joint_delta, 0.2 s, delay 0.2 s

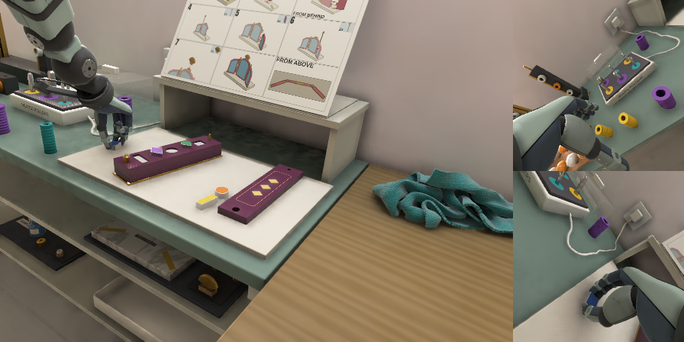R joints 143 15 24 110 27 2 -7, 547 -162 785, -1 0 -100, 100 2 -1, 18, tips 13 23 104, 20 53 105, 5 54 105, -8 34 55. L joints 170 -16 -27 116 -32 -20 3, 485 242 931, 0 0 -100, -100 0 0, 81, tips 13 10 103, 18 -89 104, 3 -89 105, -11 -90 102. Torso joints 512. Base. Camera -48 -674 1096, 86 27 -43, 34 -94 9

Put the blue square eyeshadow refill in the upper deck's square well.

R509511512497515488491484t501512496i499493498m500494498r500500497 L502500500499500497501500 T499 B500500500
